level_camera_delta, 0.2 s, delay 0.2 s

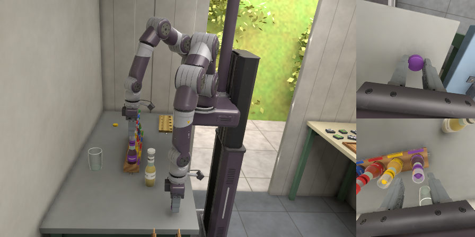R -173 541 1093, 0 100 0, 6 0 -100, 50. L 45 701 788, 1 100 0, 6 0 -100, 31. Base. Camera 744, 3 39 92, 100 -8 0

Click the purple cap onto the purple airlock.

R470480573500500500500 L438434535500500501491 B500500500
